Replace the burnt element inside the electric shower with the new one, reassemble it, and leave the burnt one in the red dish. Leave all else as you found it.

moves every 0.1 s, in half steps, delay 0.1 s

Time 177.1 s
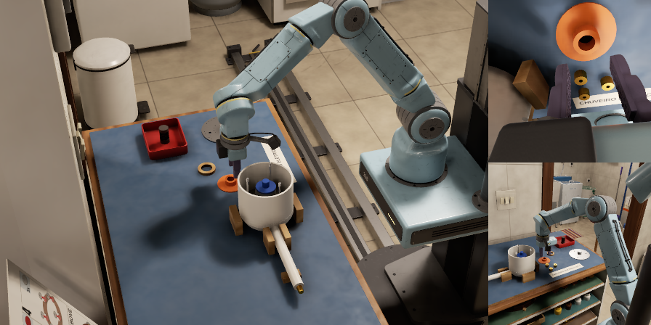C539 R487815625500600500476500597038e550728665

R493536500500500500495
R499524504
R499512509
hold
R499500502
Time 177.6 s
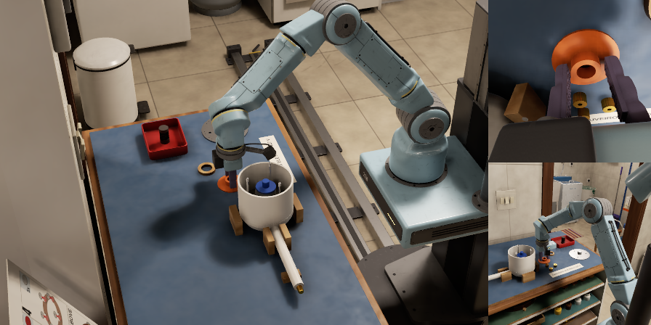C539 R486820626500600499476500597033e547730664

R500500500500500500467
hold
hold
hold
hold
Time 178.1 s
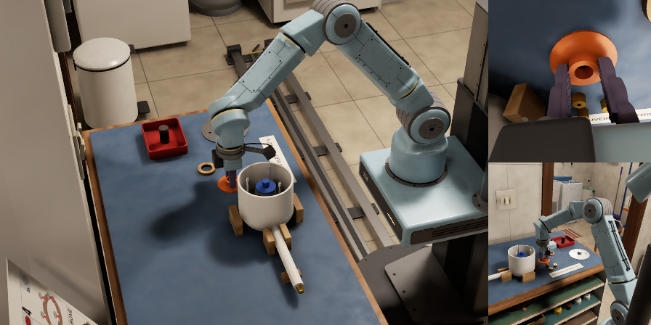C539 R486820626500600499476500597027e547730664

hold
hold
hold
R500470500
R500436500
R500406500
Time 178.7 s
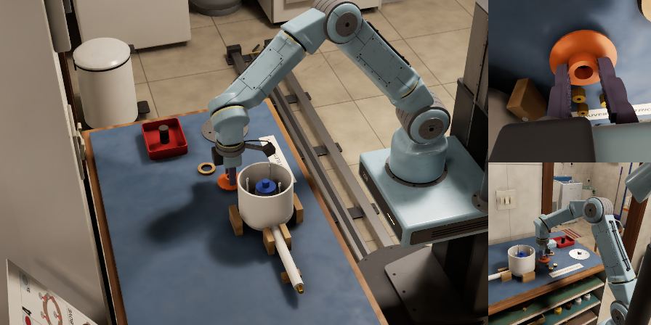C539 R486814626500600499476500597026e550728665

R500390500
R505380496
R513380489
R537410465
R563444440
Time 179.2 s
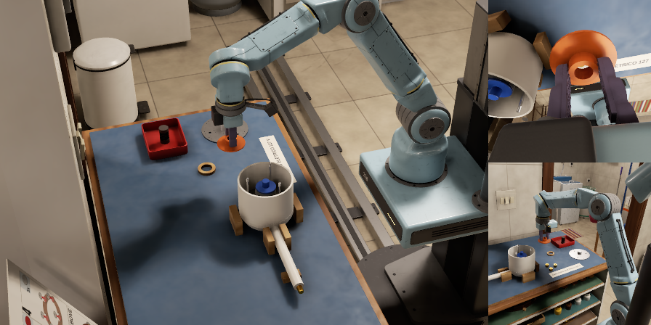C539 R489784623500600499476500597026e559722665

R579476424
R578500426
R562508441
R545506458
R522502479
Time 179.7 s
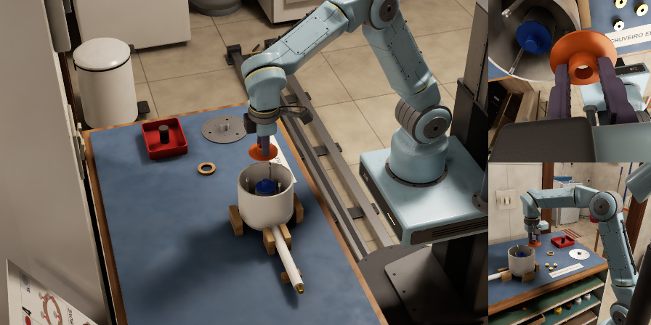C539 R508782606500600500476500597026e568718660

hold
R500500500
hold
R500500497
R496502475
R491504451e470520476
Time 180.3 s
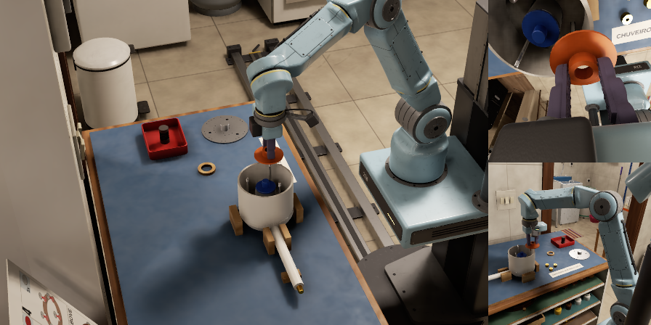C539 R508782604500600500476500597026e568719658

R489510443
R491518451
R497528470
R499536492
R500532500
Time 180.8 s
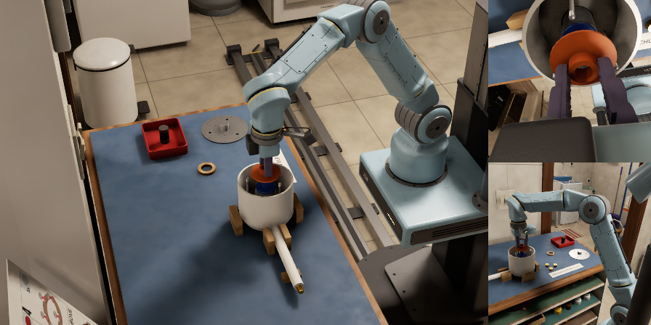C539 R506787593500600500476500597026e561724653

R500526500
R500524500
R500522500
R500514500
R500506500
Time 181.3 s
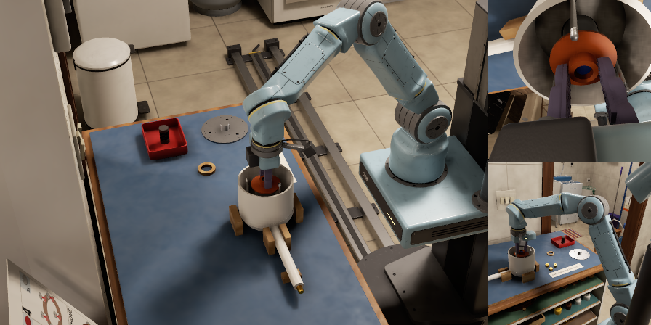C539 R506794593500600500476500597026e560724652

hold
hold
R500500500500500500511
hold
hold
hold
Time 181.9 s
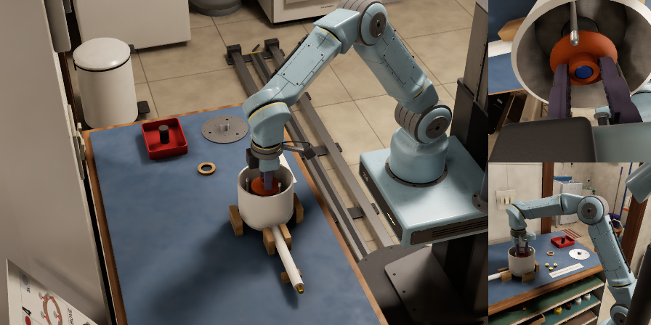C539 R506794593500600500476500597038e560725652

R501490498
R502472494
R499454504500500500496
R493446530
R485456561
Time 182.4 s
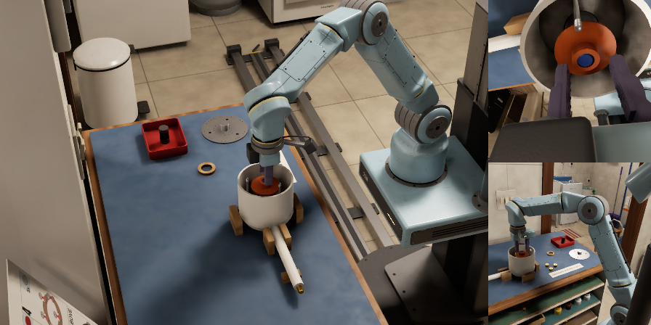C539 R506787594500600500476500597034e562723654

R479478591
R475498610
R475504617
R475510613
R476520611
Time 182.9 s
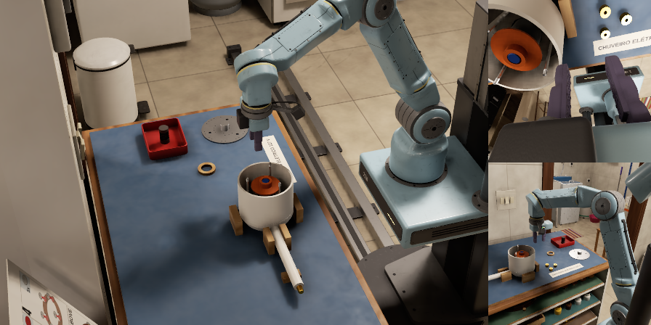C539 R500784620500600499476501597034e568717667

R476532608
R477542604
R477550604
R477552604
R478552602e482508539
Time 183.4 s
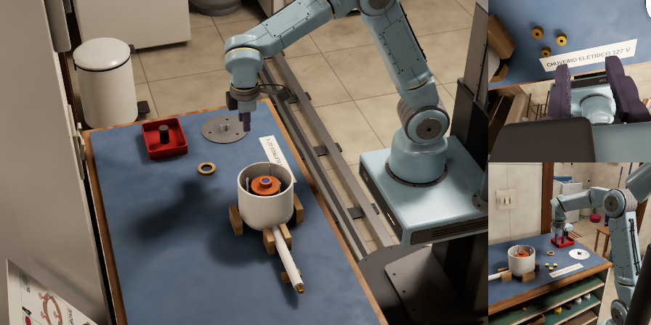C539 R494794649500600499476501597034e567717676

R478552602
R477550600
R479548591
R484540577
R488528558
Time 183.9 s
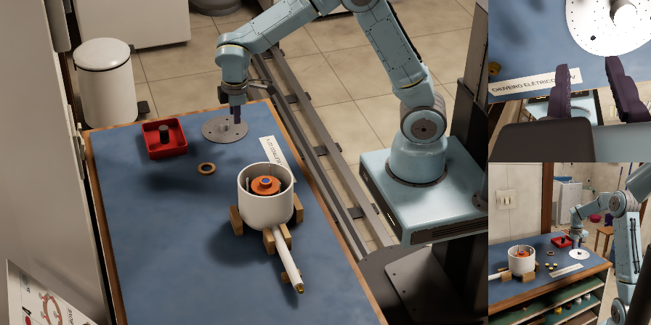C539 R488808676500600499476501597034e560721686

R491516536
R497508515
hold
hold
hold
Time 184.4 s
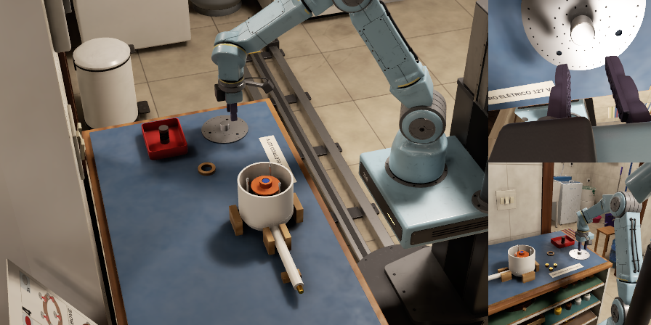C539 R487811682500600499476501597034e559722688

R482514494
R467530491
R472540495
R488538499500500500495
R495526504
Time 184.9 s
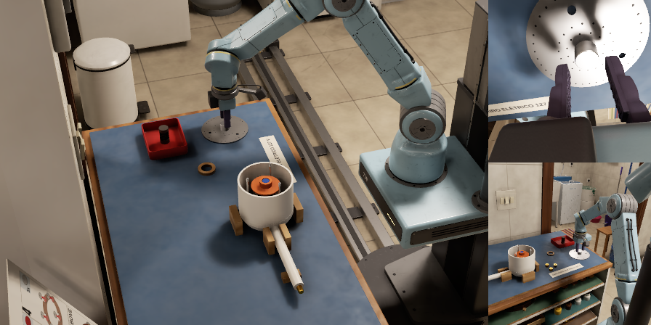C539 R482818681500600500476501597034e552726688

R497514508
hold
hold
R500500500500500500471
hold
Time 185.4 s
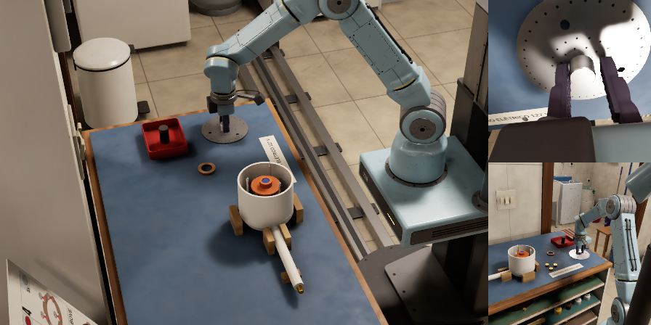C539 R481820682500600499476501597027e551727688

hold
hold
hold
hold
hold
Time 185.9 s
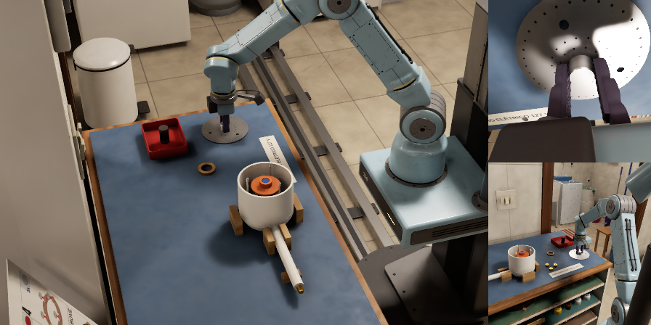C539 R481820682500600499476501597022e551727688

hold
R500470497
R503440490
R513424458500504500500
R522430422500506500500
R525430400500508500500
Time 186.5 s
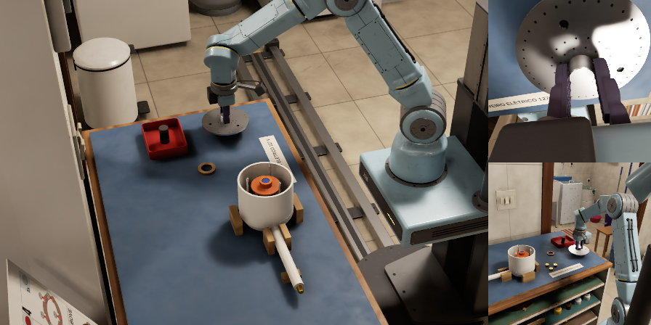C539 R483808676500600499478501598022e558722684

R528434397500508500500
R529436398500508500500
R531436396500508500500
R528436397500508500500
R527440394498506499500
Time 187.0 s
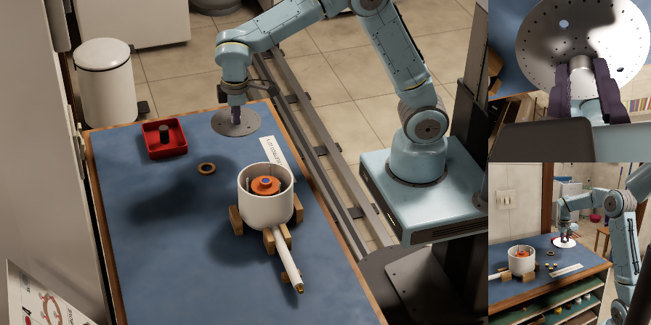C539 R491790648500600500485500599022e566718673

R531454389498506499500
R532470385
R531488382500502500500
R532502380
R531510382e480518456
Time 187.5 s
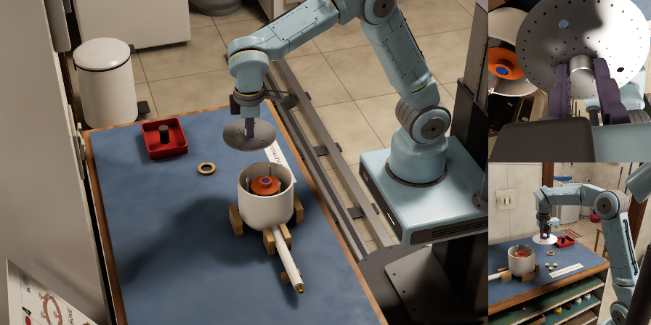C539 R499781617500600500490500599022e566719661

R530510391
R523508418
R517504443
R507502470
hold
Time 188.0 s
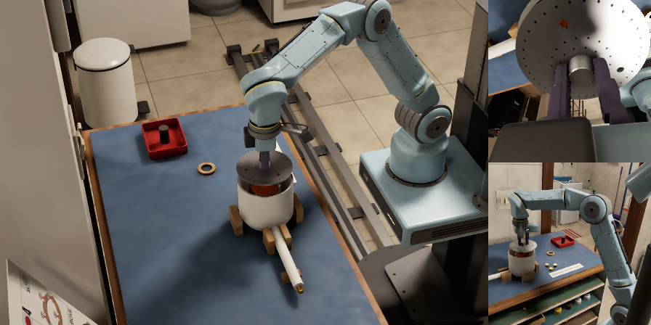C539 R506783594500600500490500599022e562723652

hold
hold
R502508501
R502516501
R500518500
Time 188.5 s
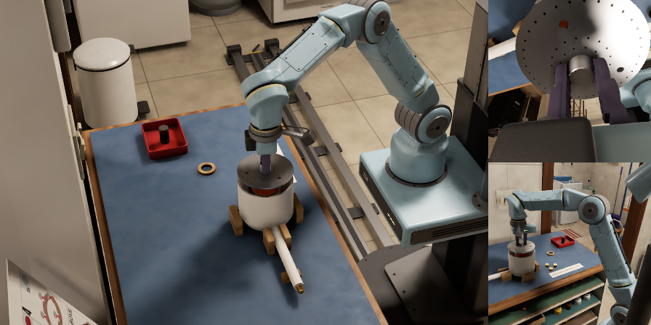C539 R506784593500600500490500599022e562723652

R500516500
R500518500
R500518500
R499512502
hold
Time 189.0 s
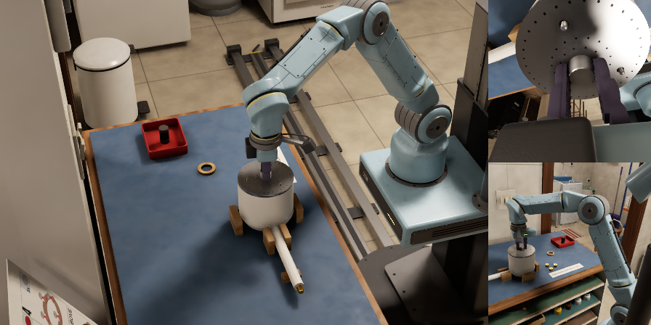C539 R506789593500600500490500599022e562724652

hold
hold
R500500500500500500511
hold
hold
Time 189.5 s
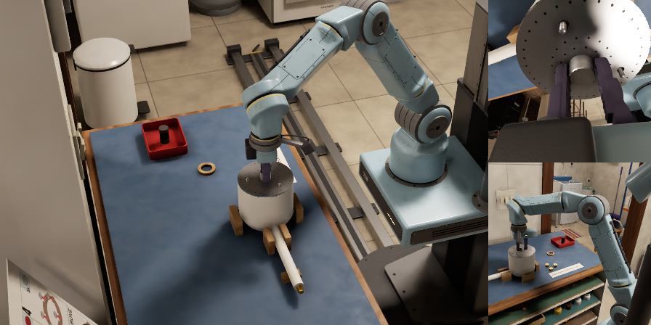C539 R506789593500600500490500599034e562724652

hold
R500490497
R500470493
R505460511500500500492
R513464547
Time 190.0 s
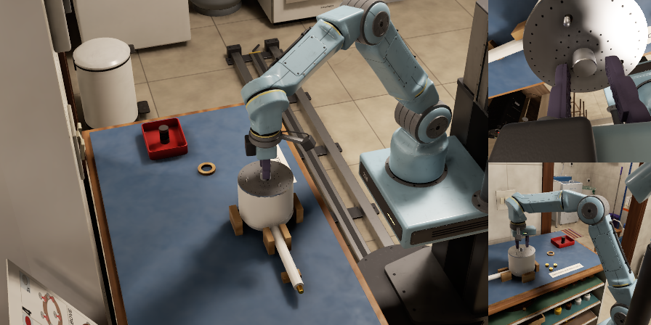C539 R506784594500600500490500599033e563723653

R519474580
R524488604
R525504612
R524514614500498500500
R521542594500494500500
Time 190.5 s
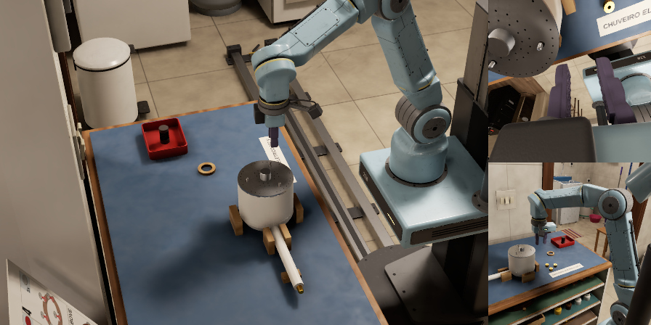C539 R512782621500600499489501599026e578714667

R514578562501490498500
R506602529501488498500
R502606511502486501500
R500592503502488501500
R500566500500492500500
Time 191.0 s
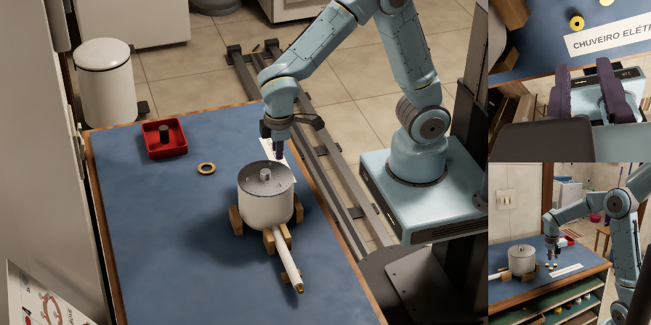C539 R514807630500600500478500598026e574715668

R500542500500496500500
R501516498500498500500
hold
hold
hold
R487518498
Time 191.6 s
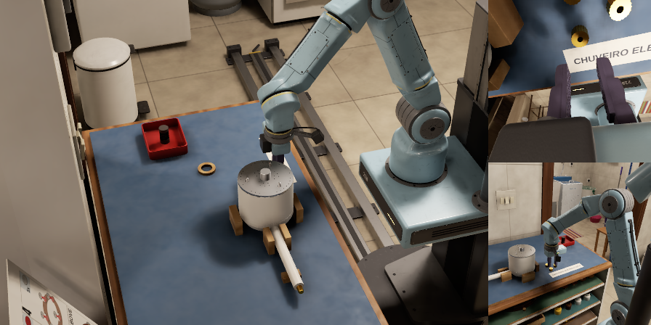C539 R514812629500600499476501597026e571716668

R475536497
R478542496
R491536499500500500496
R499524504
R497514508
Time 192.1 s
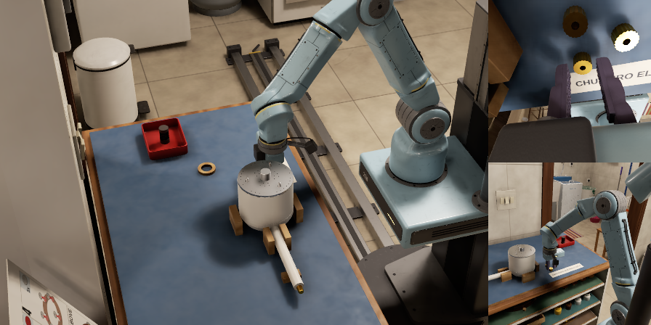C539 R510821629501600500476501597022e564719666

hold
hold
R502500501500500500478
hold
hold
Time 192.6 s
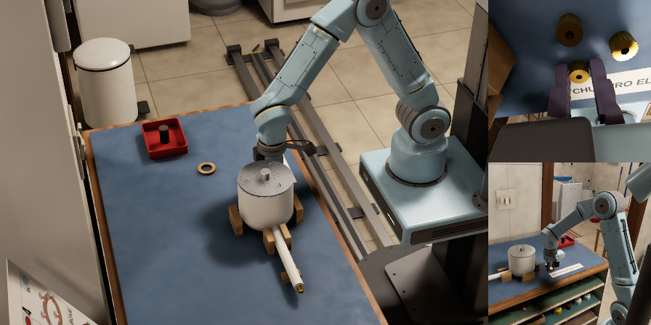C539 R510822630500600499476501597016e564720666

hold
hold
hold
R500472500500492500500
R500442500500478500500
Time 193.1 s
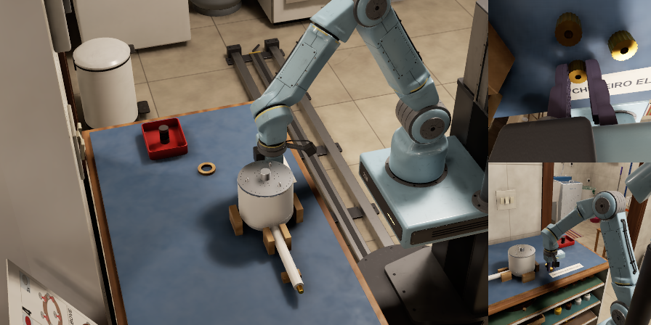C539 R510821630501600500475501597015e565719666

R500422500502452501500
R500420500500428500500
R500418500500418500500e526488529
R500418500500416500500e522490528
R500420500500416500500
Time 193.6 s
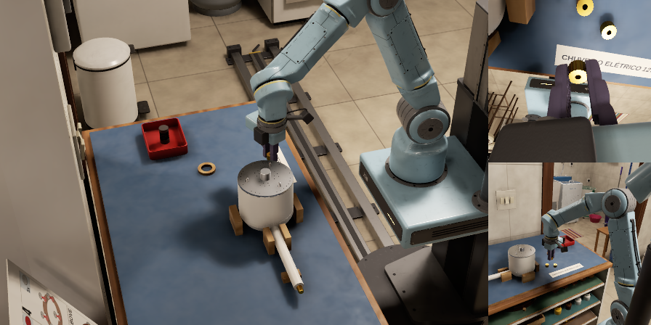C539 R510800630500600500427500568015e573715673

R497426490500412500500
R493432483500408500500
R485446467500402500500
R479464448500396500500
R471484427500394500500
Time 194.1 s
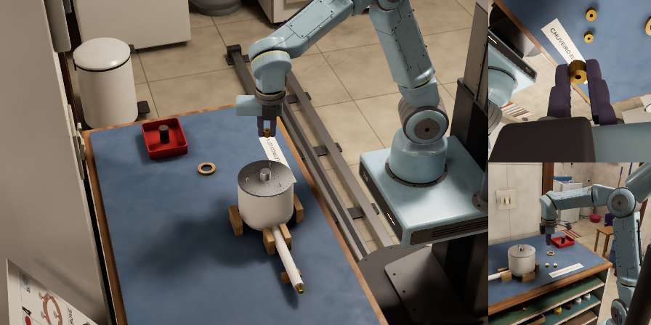C539 R508782625500600500401500488015e570716673

R465498415500392500500
R461506410500396500500
R462510409500398500500
R469510423499414502500e435550460
R477506444499434502500e449542471
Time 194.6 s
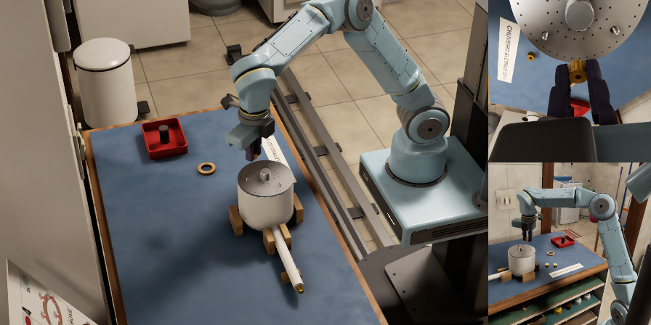C539 R499782601500600500455500411015e550729663

R486502468500460500500e470528481
R495502486500484500500
hold
hold
R500502500
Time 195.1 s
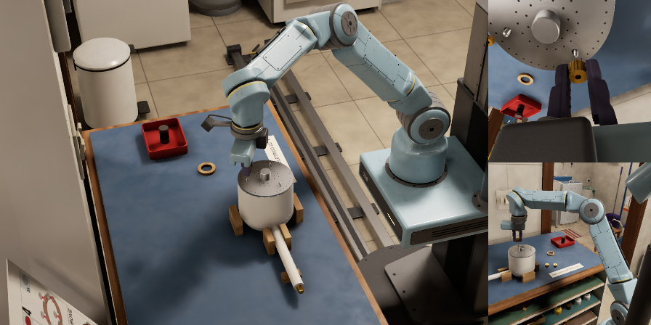C539 R496783595500600500478500402015e546732660

R500512500
R499522502
R499522502
R499516502
R500516500
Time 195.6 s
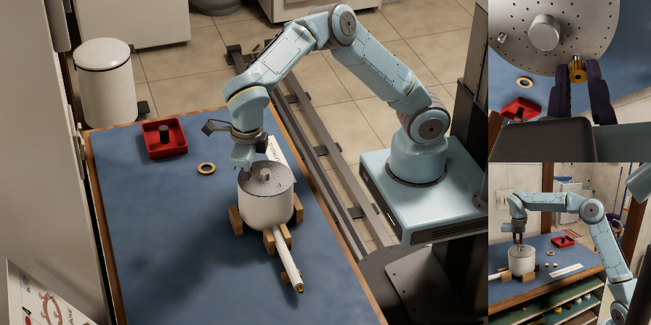C539 R496787595500600500478500402015e545733661

R500516500
R500510500
hold
hold
R501502498500542500500
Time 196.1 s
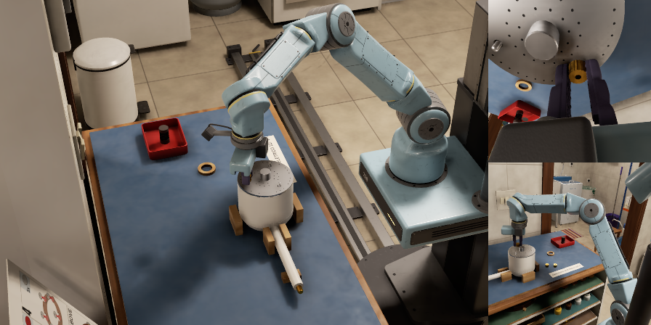C539 R496789595500600500478500402015e545733661

R504502498500586500500
R504502498500600500500
R502502497500602500500
R504502495500602500500
R502502494500604500500
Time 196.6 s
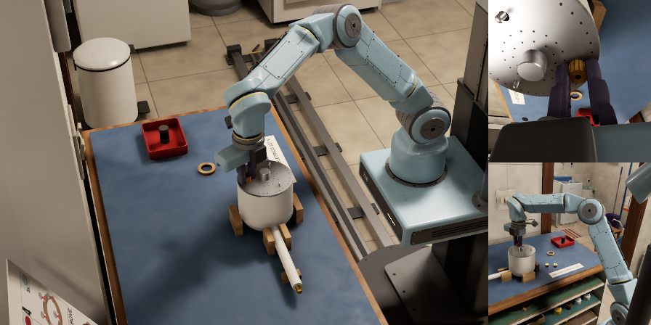C539 R497789594500600500410500456015e549731657

R502502494500604500500
R499500494500602500500e508496489
R499500494500604500500
R496502495500606500500
R496502495500606500500
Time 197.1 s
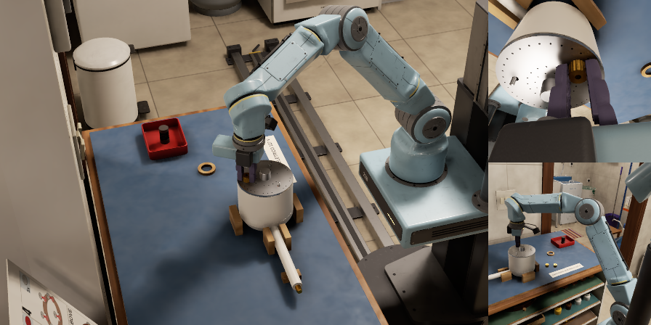C539 R497789593500600500413500549015e552730653

R495502494500608500500
R494500495500606500500
R494500498500606500500
R493500500499606502500
R493500500500608500500
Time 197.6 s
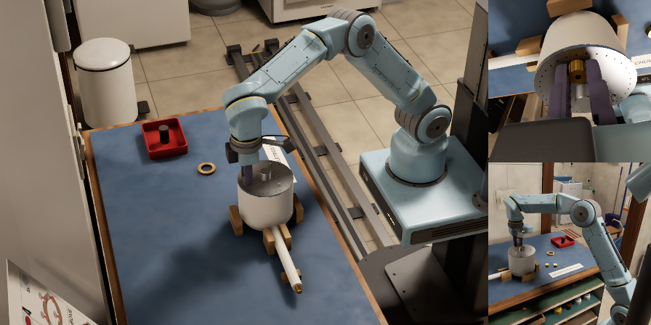C539 R495789592500600500496500600015e555729648

R493500500498606499500
R493500503498606499500
R495500504499606502500e507500493
R496500505500608500500
R496500505498606499500
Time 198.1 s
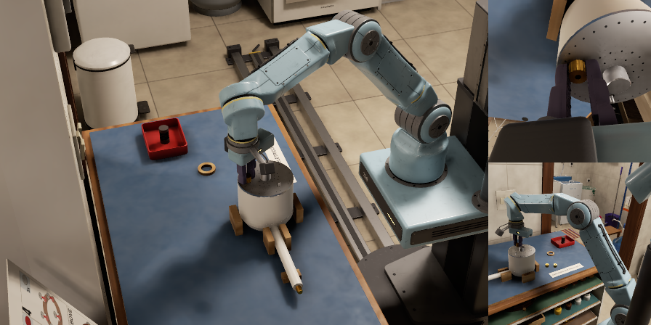C539 R494789593500600500583500556015e557730644

R498500506498606499500
R500500507498608499500
R500500507498608499500
R501500506500588500510
R500500503500544500500
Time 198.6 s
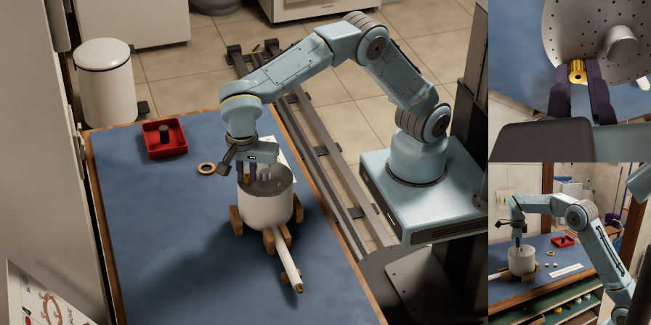C539 R493789594500600500594500465019e560729641

hold
hold
R498500499500480500500
R494500495500438500500
R490500493500408500500
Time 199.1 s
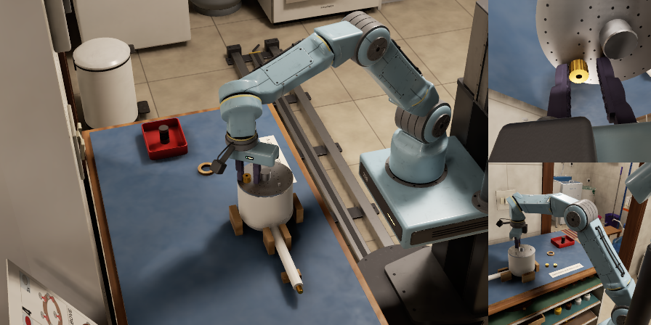C539 R493789594500600500598500480026e559730641

R494500491500396500500
R503500490500394500500
R505500489500392500500
R507500490500394503500
R509500491500394503500
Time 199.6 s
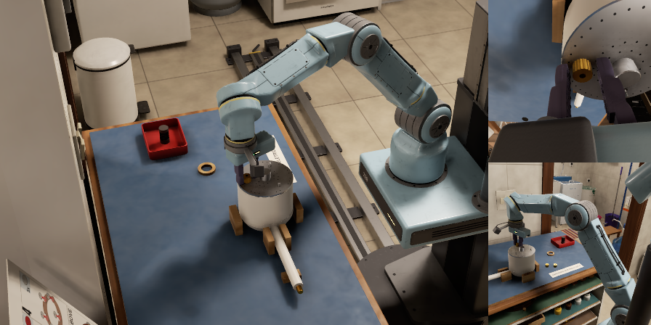C539 R493789591500600500570500572026e556731644

R509498494500392500500e487500518
R510500497501390498500e486500519
R511502498500392500500e492498519
R513500499502392501500e496496519
R512500504502392501500e495496521
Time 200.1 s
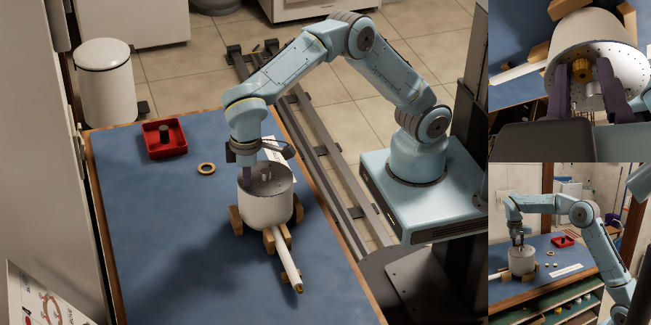C539 R496789590500600500475500597026e553730649

R511500505500394500500
R510500507500392500500
R506500509500394500500
R505500511500396500500
R503500512500396500500
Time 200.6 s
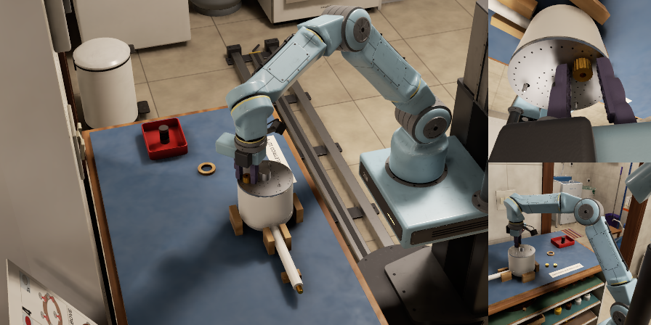C539 R498789593500600500405500531026e552729654

R502500511500398500500
R499502512500398500500
R496502509500396500500
R494500508500396500500
R491498506499400502500e480512518
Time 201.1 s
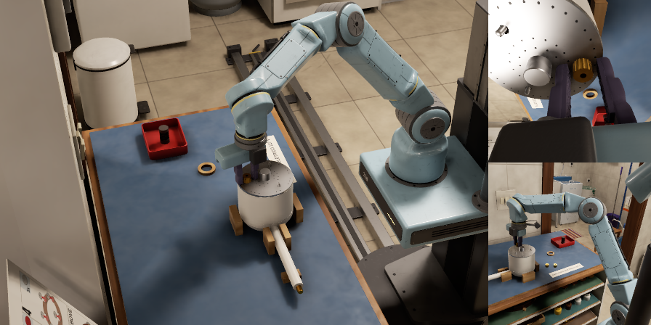C539 R498789595500600500421500438026e549730659

R489500502499402502474e477516515
R491500499500432500500
R497500498500472500500
hold
hold
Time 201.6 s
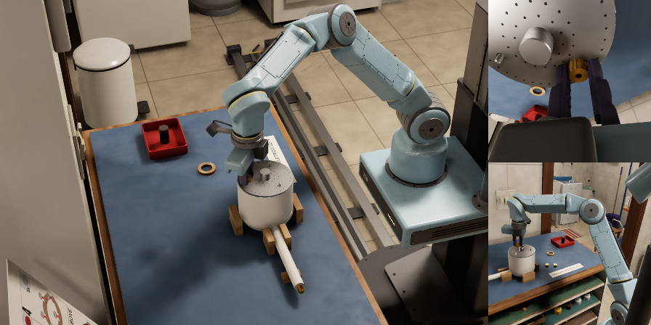C539 R496789595500600499461499408017e545733661

hold
hold
hold
R503500500500544500500
R505500496500586500500
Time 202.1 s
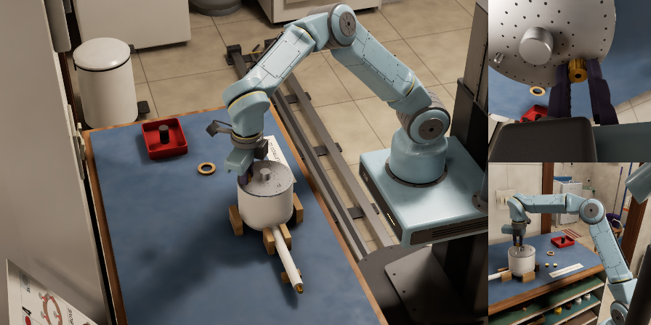C539 R496789595500600500448500414016e546732660

R505500494500600500500
R505500494500602500500
R503500492500604500500
R500500493500602500500
R500500493500602500500
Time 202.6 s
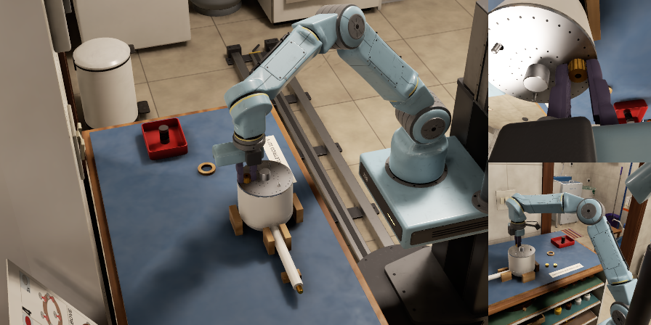C539 R497789594500600500400500493016e550730656

R499500494500602500500
R497500493500602500500e507498487
R495500494498604499500
R494500495498606499500
R494500495500608500500
